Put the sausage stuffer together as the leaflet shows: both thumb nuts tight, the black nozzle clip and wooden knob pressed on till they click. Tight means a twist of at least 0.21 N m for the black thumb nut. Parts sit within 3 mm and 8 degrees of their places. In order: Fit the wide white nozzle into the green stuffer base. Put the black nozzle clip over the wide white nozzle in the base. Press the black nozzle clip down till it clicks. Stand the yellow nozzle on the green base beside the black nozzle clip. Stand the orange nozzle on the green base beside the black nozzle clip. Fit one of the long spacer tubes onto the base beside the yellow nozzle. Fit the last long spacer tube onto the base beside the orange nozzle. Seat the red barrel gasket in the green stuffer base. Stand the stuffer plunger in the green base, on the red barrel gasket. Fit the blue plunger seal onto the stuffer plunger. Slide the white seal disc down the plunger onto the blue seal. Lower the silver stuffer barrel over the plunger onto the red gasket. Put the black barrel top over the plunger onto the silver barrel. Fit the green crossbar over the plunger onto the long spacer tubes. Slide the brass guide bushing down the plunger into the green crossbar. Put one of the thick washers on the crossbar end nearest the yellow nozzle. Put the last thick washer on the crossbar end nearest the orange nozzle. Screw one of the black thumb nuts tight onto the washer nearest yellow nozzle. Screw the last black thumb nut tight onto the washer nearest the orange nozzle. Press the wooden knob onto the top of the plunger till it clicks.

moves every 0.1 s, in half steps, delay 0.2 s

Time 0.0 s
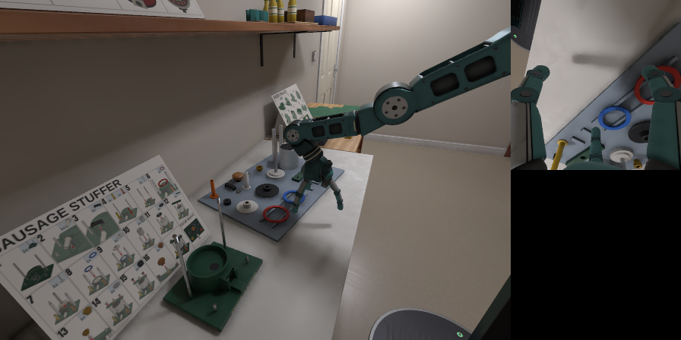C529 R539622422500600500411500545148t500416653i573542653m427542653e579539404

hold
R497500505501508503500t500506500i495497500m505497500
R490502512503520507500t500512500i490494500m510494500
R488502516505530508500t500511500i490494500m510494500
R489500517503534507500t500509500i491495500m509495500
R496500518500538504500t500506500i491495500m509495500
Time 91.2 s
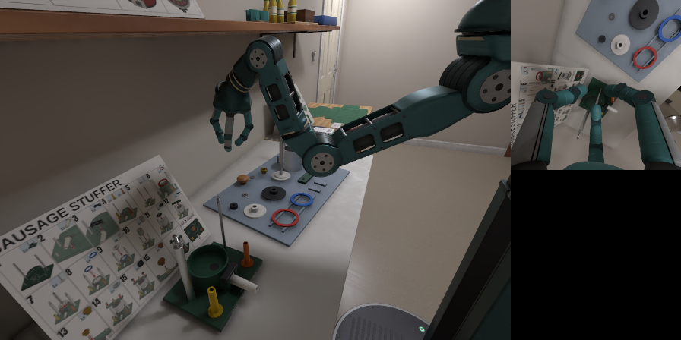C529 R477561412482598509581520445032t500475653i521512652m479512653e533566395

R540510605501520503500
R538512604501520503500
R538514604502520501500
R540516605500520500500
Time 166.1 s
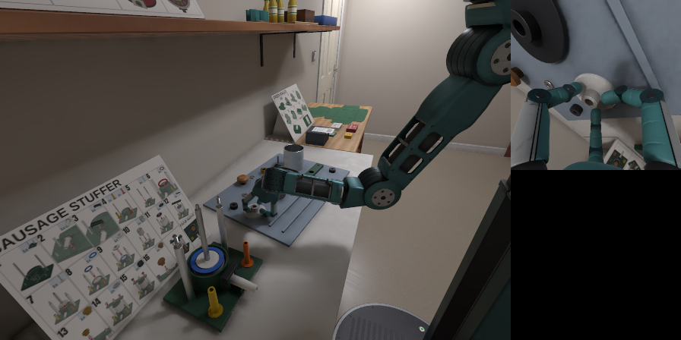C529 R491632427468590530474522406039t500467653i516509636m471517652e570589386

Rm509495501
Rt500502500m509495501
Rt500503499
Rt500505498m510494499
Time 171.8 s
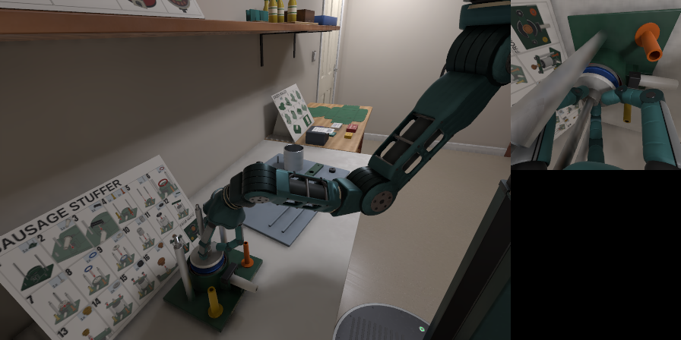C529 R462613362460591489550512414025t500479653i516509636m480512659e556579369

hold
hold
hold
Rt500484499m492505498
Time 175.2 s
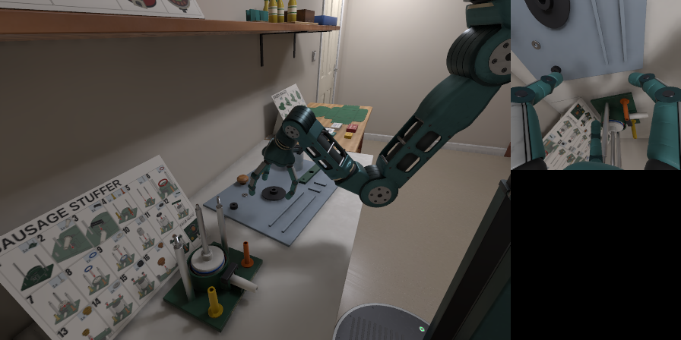C529 R502600417474596498510501401111t500436653i555532652m445532653e568587392

R534492608498522492500
R534492608498522492500
R534492608500522493500
R534490608501522491500
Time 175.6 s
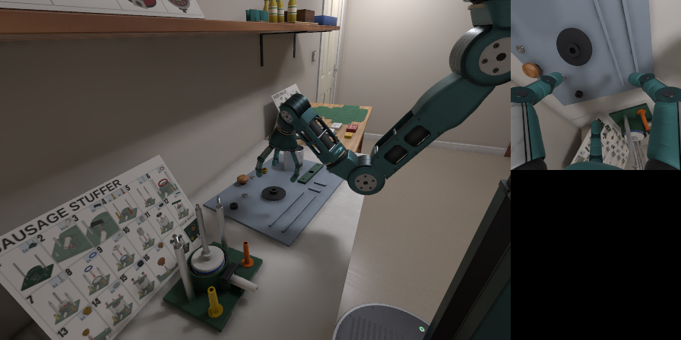C529 R509599440480598500495499400111t500436653i555532652m445532653e566584403

R535492607499520490500
R535490607498520492500
R535490609498520492500
R536490608500520493500
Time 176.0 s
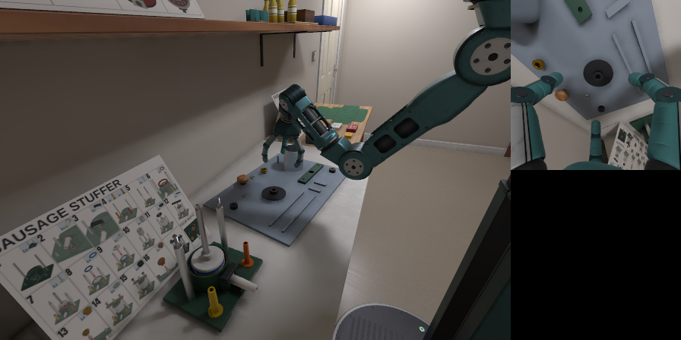C529 R517597462487599501480498402111t500436653i555532652m445532653e564578415

R536492608500520493500
R536492608500520493500
R536494608500520493500
R536496605500520493500
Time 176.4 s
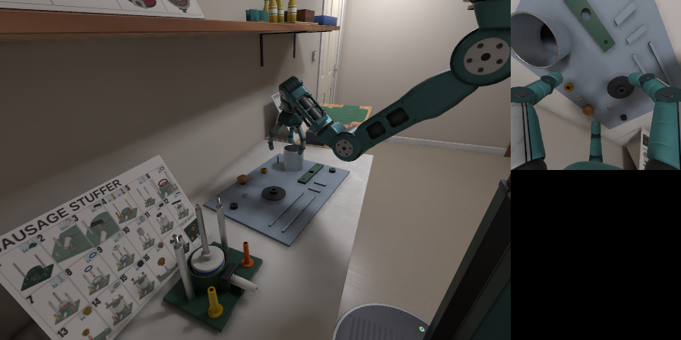C529 R524596485492600501466498406111t500436653i555532652m445532653e563569429

R532504596500518493500
R528514584500518493500
R516524553500512496500
R507526523502508497500
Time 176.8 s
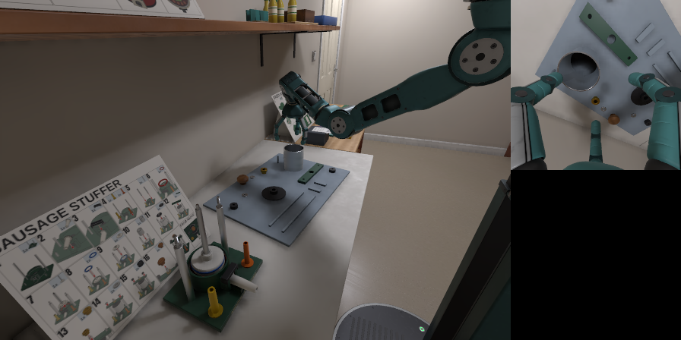C529 R532596506498600499454499411111t500436653i555532652m445532653e563555442

R500524504
R497516498
hold
hold
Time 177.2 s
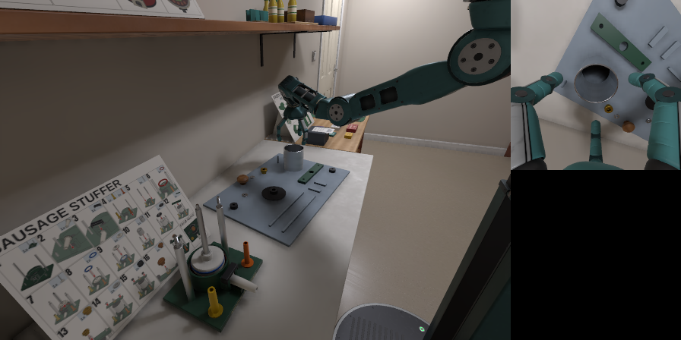C529 R534601511500600500449500414111t500436653i555532652m445532653e563553443

hold
R500516500t500504500i495497500m504498500
R500532500
R501542498499500502500m504498500
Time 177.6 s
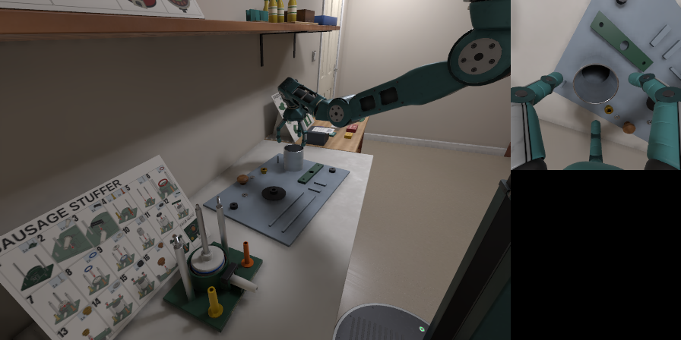C529 R533601511500600500449500414111t500436653i555532652m445532653e563553443

R500540500t500502500m503498500
R500534500t500502500
R500522500t500503500
R500514500t500503500i494496500m506497500
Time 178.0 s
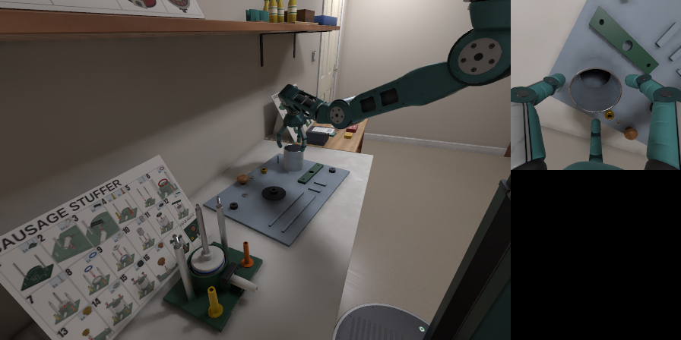C529 R533610511499600500449499414102t500440653i550529652m449530652e564554443

R500510500t500501500i499500500m501500500
hold
hold
hold
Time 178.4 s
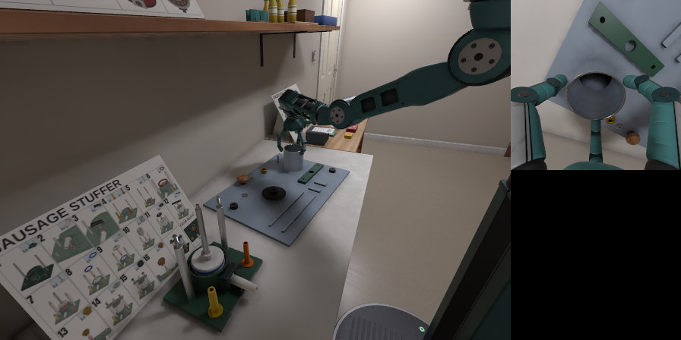C529 R533613511499600500449499414095t500442653i548528652m452528653e564554443

hold
Rt500504500i495497500m504498500
hold
Rm504498500
Rt500503500i499500500m504498500
Rt500504500m504498500
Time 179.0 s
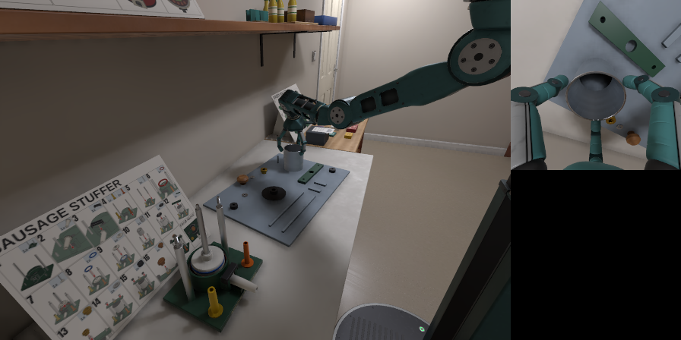C529 R533613511499600500449499414091t500445653i546527652m454527652e564554442

Rt500504500m504498500
Rt500505500i493496500m507496500
Rt500516498i478487496m520488496
Rt500526494i465480490m533481490
Rt500529493i463479488m536479487
R500500500
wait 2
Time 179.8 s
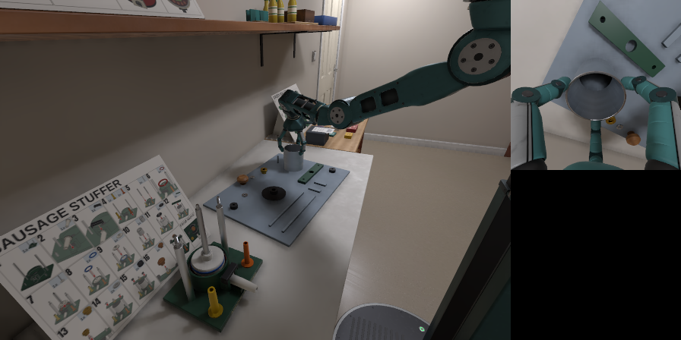C529 R533613511499600500449500414084t500449652i544525652m457525652e564554443

R501478498m535480488
R499456497502502504500
R497450489508508514500
R497460475511516524500
R496468462512520529500
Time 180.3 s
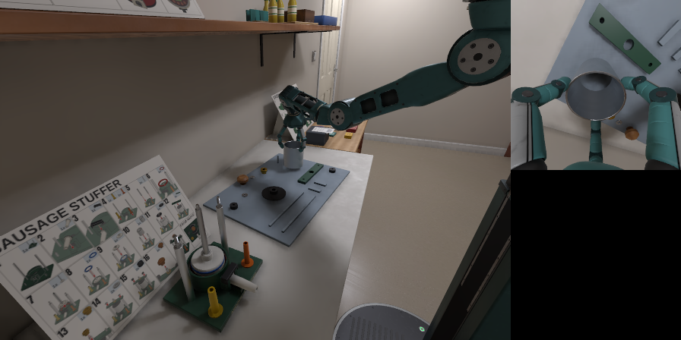C529 R533606510495600502447499415084t500449652i544525652m457525652e565558441

R491474454511522531500
R490478449509522531500
R488480448509522531500
R488482448508520533500
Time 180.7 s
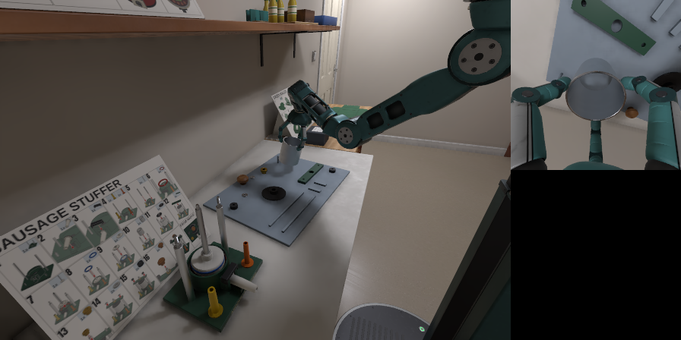C529 R531601501475596513436493424084t500449652i544525652m457525652e570571432

R489484446508520533500
R489484446506522532500
R487486445503522533500
R486488447503520533500
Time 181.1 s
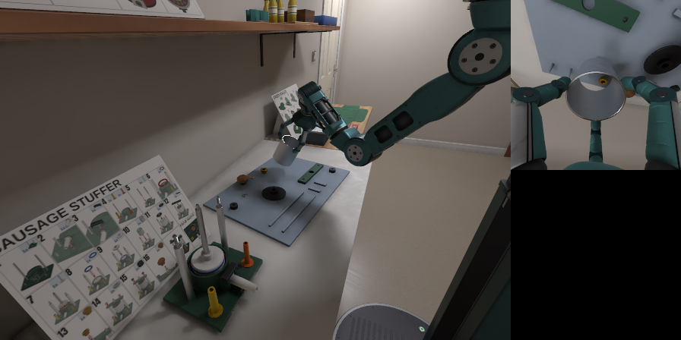C529 R528597491456587524427482434084t500449652i544525652m457525652e575580422

R487488445503520533500
R489488446502520534500
R487488445500520533500
R486488447499520532500
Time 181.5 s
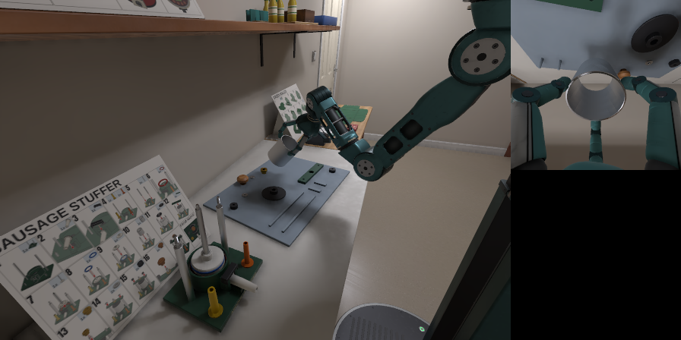C529 R525594480441573534425465444084t500449652i544526652m457525652e580587412

R486488447498522534500
R488490448497522536500
R488490448495520535500
R488490448494520532500
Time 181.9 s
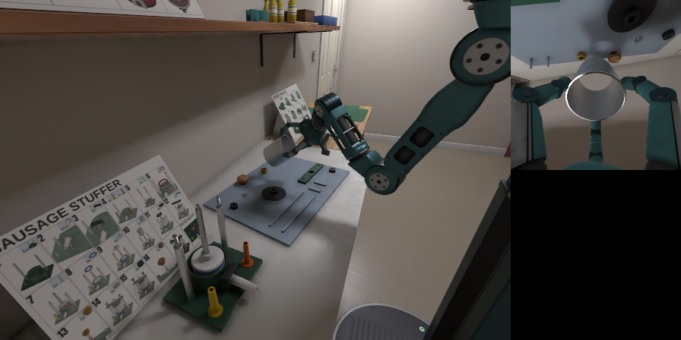C529 R522592469431558543427446457084t500449652i544525652m457525652e585592402

R486490447494520532500
R486490447493520533500m535481488
R485488448490520534500m535481488
R487488449489520533500m535481488
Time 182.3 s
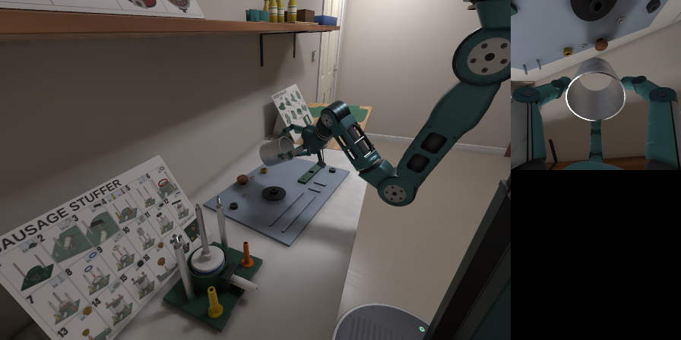C529 R519590458426544552437429470084t500449652i544525652m457525652e591595394

R487488449489520533500m535481488
R487490449487520532500m535481488
R485490448487520532500m536481488
R485490448485520531500m536481488
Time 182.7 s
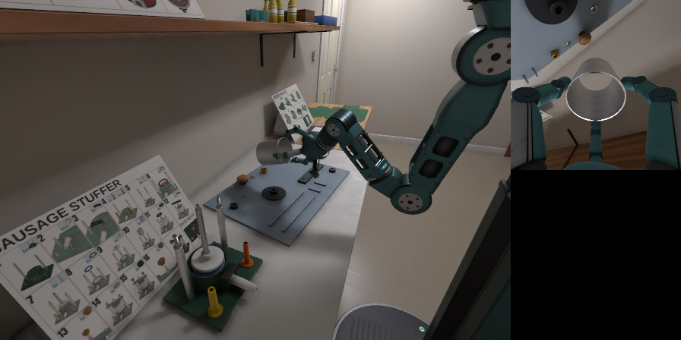C529 R516587448426531560452414485084t500449652i544525652m457525652e596596388

R488488448485518531500m536481488
R487488449484518530500m536481488
R487488449482518529500m536481488
R485488448480520528500m536481488
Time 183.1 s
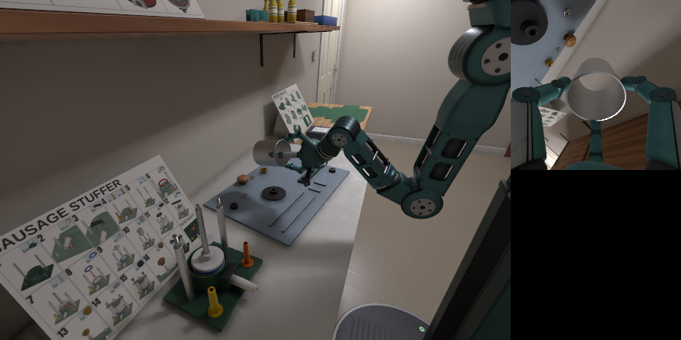C529 R513585437429522567470404500084t500449652i544525652m457525652e598597385

R485486448480520528500m536481488
R484486450479518529500m536481488
R484488450477518528500m536482488
R487488449477518526500m536482488
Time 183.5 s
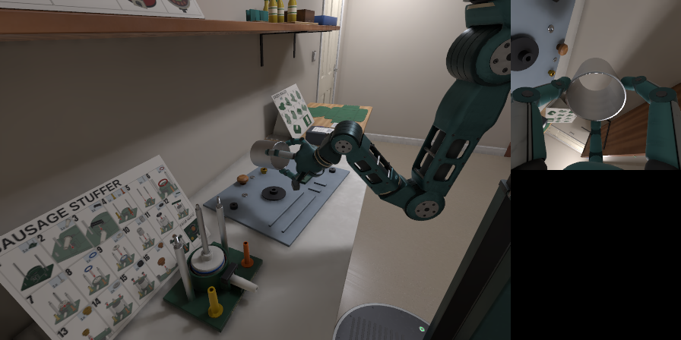C529 R510582426436519574492402518084t500449652i544525652m457525652e596596383

R487486449477518526500m536482488
R485486448475518525500m536482488
R484486450473518523500m536482488
R485486448473516521500m536482488
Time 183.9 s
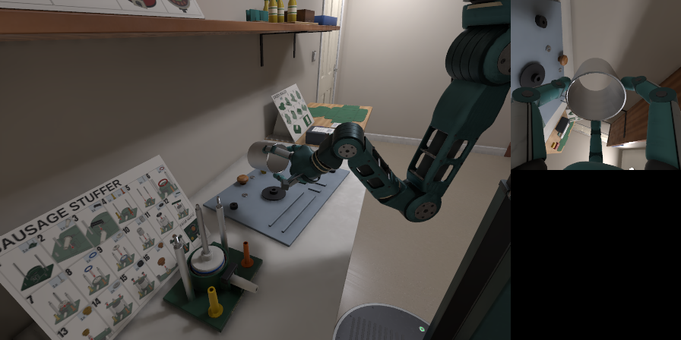C529 R508580416443521579513407534084t500449652i544525652m457525652e591596381

R485484448473516521500m536482488
R485484448473516521500m536482488
R485484448471516520500m536482488
R485484448469516519500m536482488
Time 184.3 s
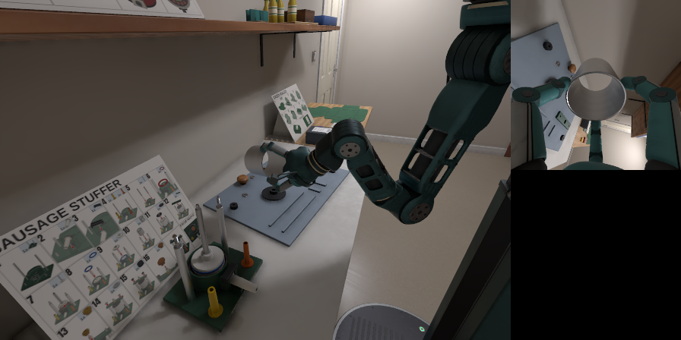C529 R505577405449529581531419549084t500449652i544525652m457525652e584594377

R485484448469516519500m536482488
R487484449469516516500m536482488
R485484448467516515500m536482488
R485482448467516515500m536482488
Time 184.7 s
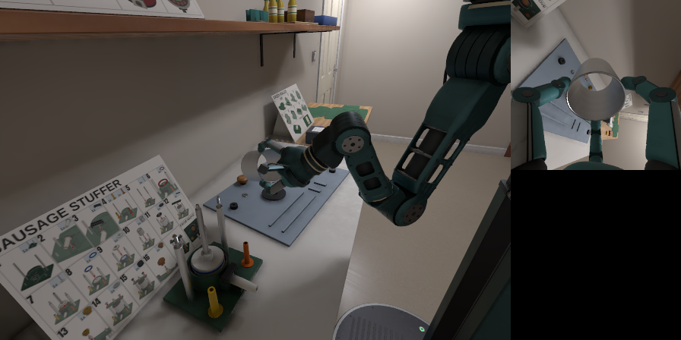C529 R502574394454541579547436561084t500449652i544525652m457525652e576591372

R485482448468514513500m536482488
R485482448466514512500m536482488
R485482448465514511500m536482488
R485482448464514508500m536482488
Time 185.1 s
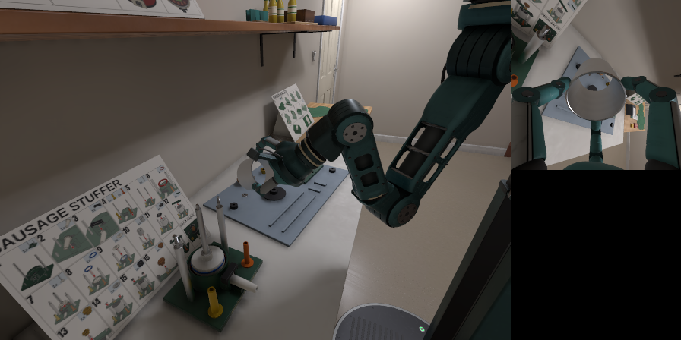C529 R499571383458556572560457568084t500449652i544525652m457525652e568586367

R485482445464514508500m536482488
R485482445465514507500m536482488
R485480445464512505500m536482488
R486480447464512505500m536482488
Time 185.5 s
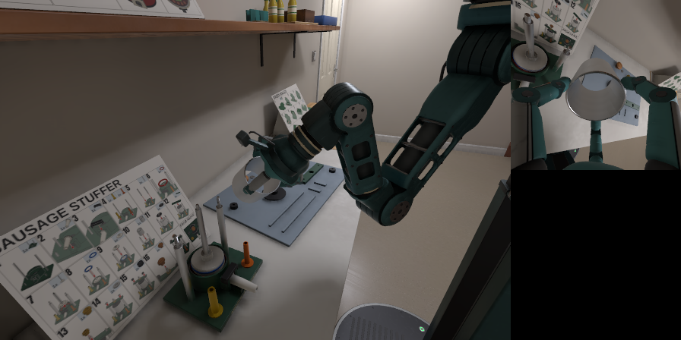C529 R495568372462571559569479569084t500449652i544525652m457525652e560581363

R485480445464512505500m536482488
R485480445463512503500m536482488
R485480445462512500500m536482488
R484482447463512498500m536482488
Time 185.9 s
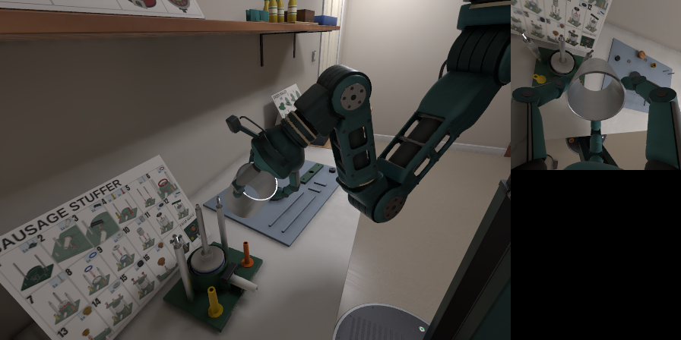C529 R492565360464584542575499566084t500449652i544525652m457525652e554575359

R484482450463510498500m536482488
R489486460471508498500m536482488
R494488472478506498500m536482488
R496492483487504499500m536482488
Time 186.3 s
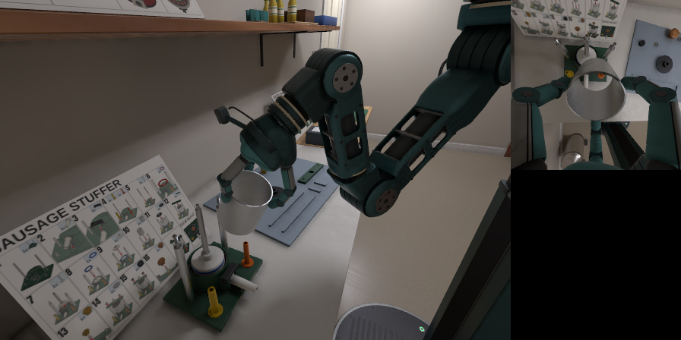C529 R489562349469592522580513558084t500449652i544525652m457525652e549570358

R496494491490502501500m536482488
Rm536482488
Rm536482488
Rm536482488
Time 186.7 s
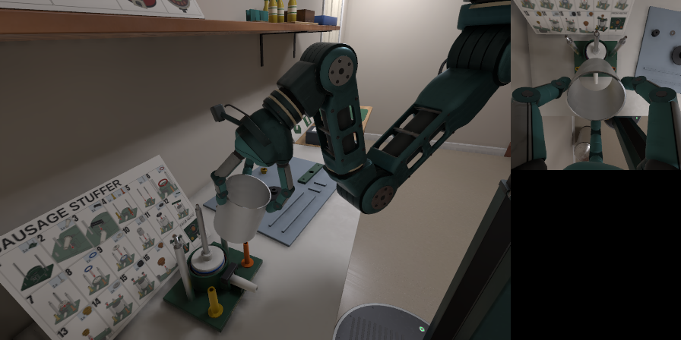C529 R488561346470594516582517555084t500449652i544525652m457525652e548569358

Ri464478488m536482488
R499496502m536483488
R484486511m536483488
R463476522501500498500m536483488
R439476533m536483488
R428484540m536483488
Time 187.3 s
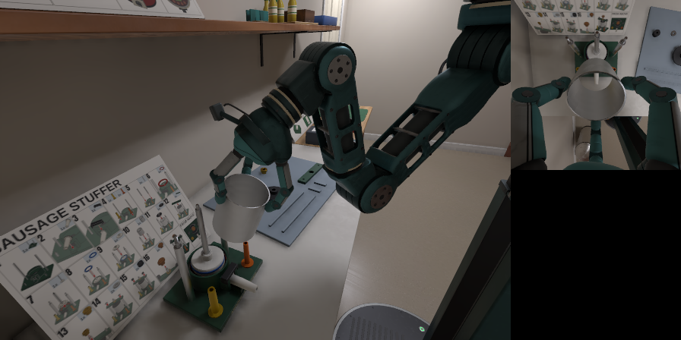C529 R486559347470594516581517555084t500449652i544525652m457525652e545566359

R427508541498500496500m536483488
R432534537495500490500m536483488
R439554533488500481500m536483488
R447560528485500474500m537483488
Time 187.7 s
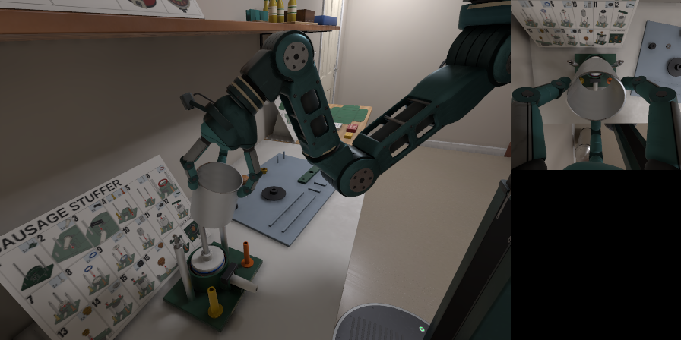C529 R472559355473595515582515555084t500449652i544525652m457525652e538560366

R455566523483500471500m537483488
R464568520483500471500m537483488
R478574512488500478500i464478487m537483488
R490574505493500489500m537483488
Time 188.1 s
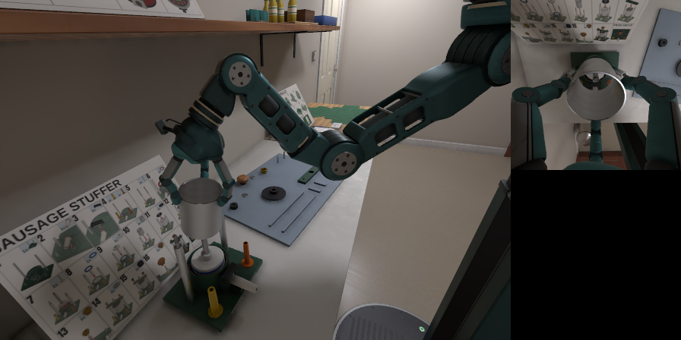C529 R461572360492600506584504554084t500449652i544525652m457525652e533554374

R497562501496500495500m537483488
R500542500m537483488
R502526501m537483488
R502516501m537483488
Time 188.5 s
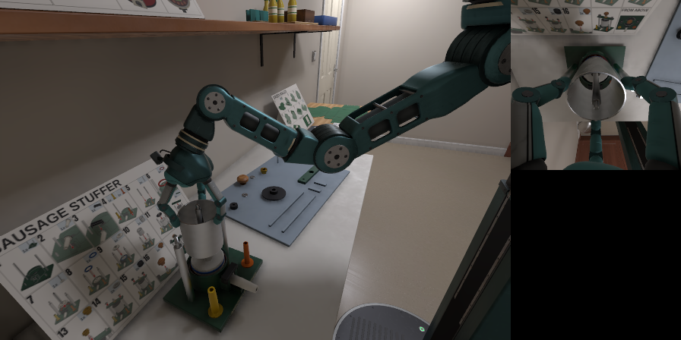C529 R459586361501600501584499554084t500449652i544525652m457525652e534555376

Rm537483488
Ri464478487m537483488
Ri464478487m537483488
Ri464478487m537483488
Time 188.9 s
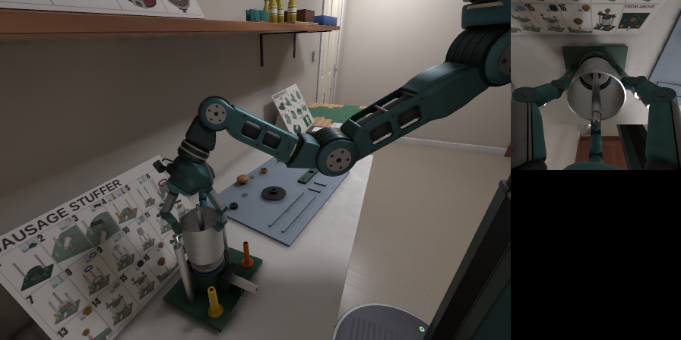C529 R459589362501600501584499554084t500449652i544525652m457525652e534557376

Ri464478487m537483488
Ri464478487m537483488
R501504498i464478487m537483488
R501516498i464478487m537483488
R503526499i464478487m537483488
R503524499i464478487m537483488
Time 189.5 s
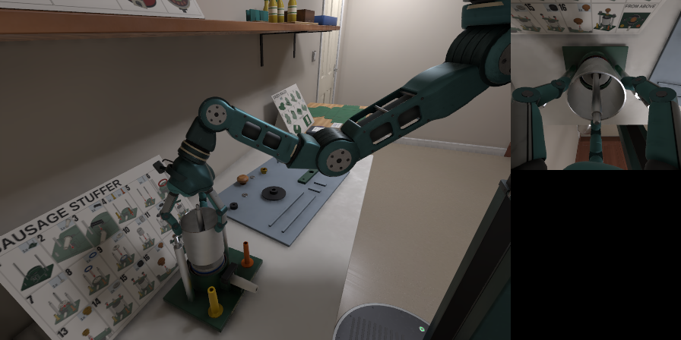C529 R459591361501600501584499554084t500449652i544525652m457525652e535557376

R500520500i464478487m537483488
R500518500i464478487m537483488
R500518500i464478487m537483488
R500518500i464478487m537483488
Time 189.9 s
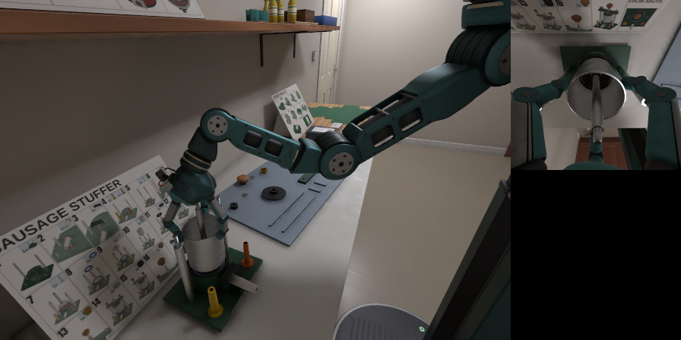C529 R459596361501600501584499554084t500449652i544525652m457525652e536559376

R500516500i464478487m537483488
R500512500i464478487m537484488
R500506500i464478487m537484488
Ri464478487m537484488
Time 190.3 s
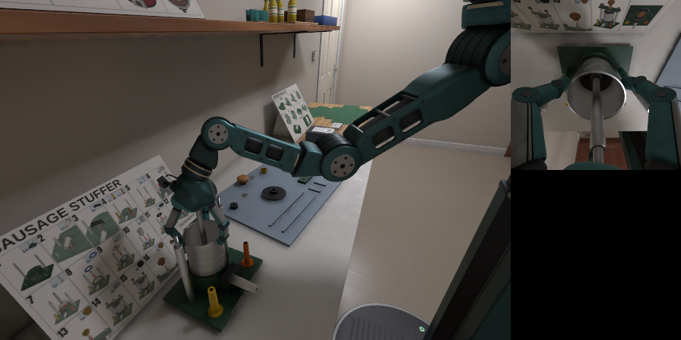C529 R459599361501600501584499554084t500449652i544525652m457525652e537560376

Ri464478487m537484488
Ri464478487m537484488
Ri464478487m537484488
R503500499t500514498i481488496m519491496
Rt500499500i500500501m500500501
Ri501500500m499500500
Rt500499500i501501500m499501500
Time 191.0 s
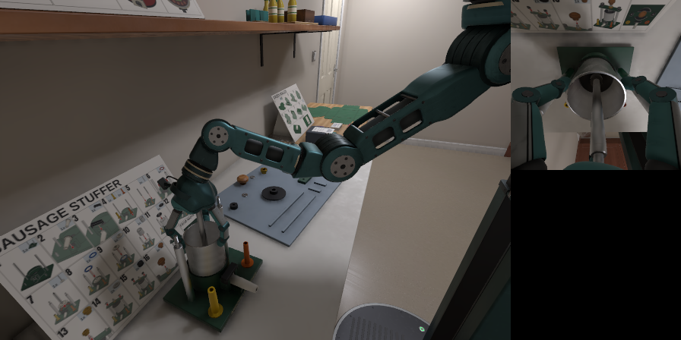C529 R459600361501600501584499554085t500449652i544526652m457525652e537561376

R500500500t500499500i501501500m499501500
Rt500498500i502501500m498501500
Rt500493500i506503500m493504500
hold
Rt500496500i503502500
Rm498501500
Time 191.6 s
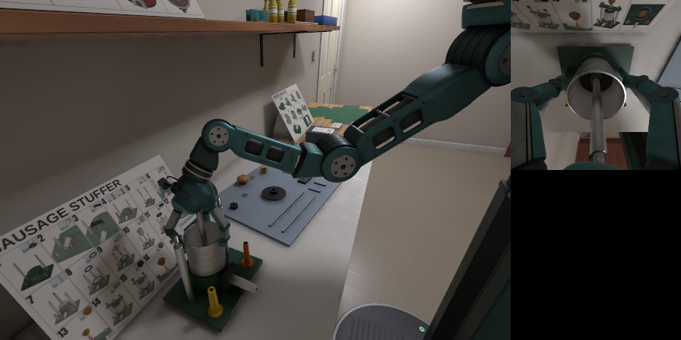C529 R459600361501600501584499554097t500443653i550529653m452528653e537560376

R500492500
R500476500
R500464500
R500462500
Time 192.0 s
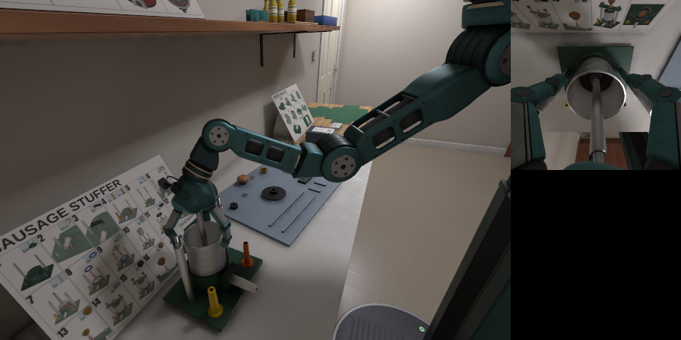C529 R459599361501600501584499554102t500440653i551530653m449530653e537560376

R500474500
hold
hold
hold
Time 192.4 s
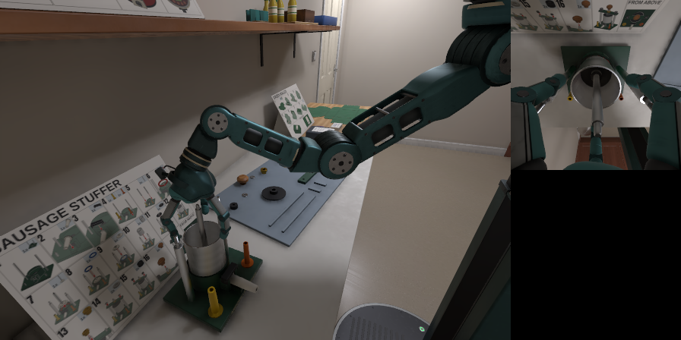C529 R459592361500600501584499554102t500440653i551530653m449530653e535558376

R502474501500502500500t500506500i495497500m504497500
R501446503500504500500t500512500i491495500m509495500
R501416506500508500500t500512500i490494500m510494500
R505398510500510500500t500508500i490494498m510494499
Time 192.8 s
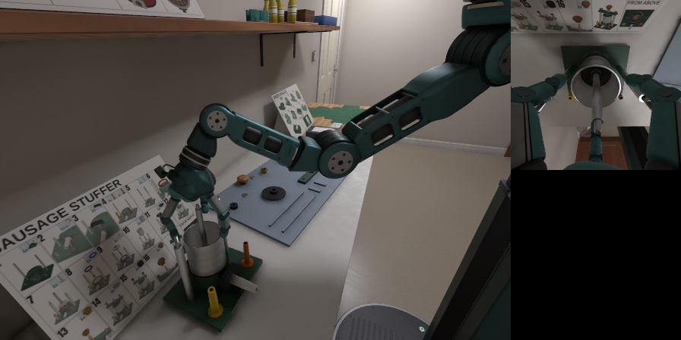C529 R459589361500600501585499553097t500443653i549528653m450529653e534556376

R510388518500512500500t500509495i490494493m510494493
R515390528500512500500t500511489i490494489m510494489
R523402545500514500500t500511487i489494486m510494485
R532416565500516500500t500509489i496498493m504498493
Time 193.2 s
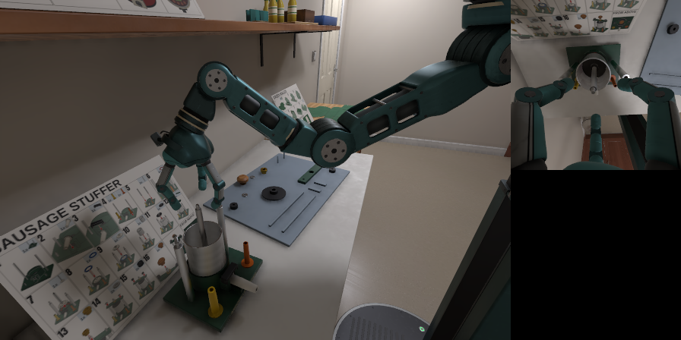C529 R461568364500600500588500547068t500457650i536521648m464521649e530548377

R541448585501518498500t500502496i496498494m504498494
R548478596501518498500
R552510601499518497500t500499501i498499498
R549528602498516499500t500501498
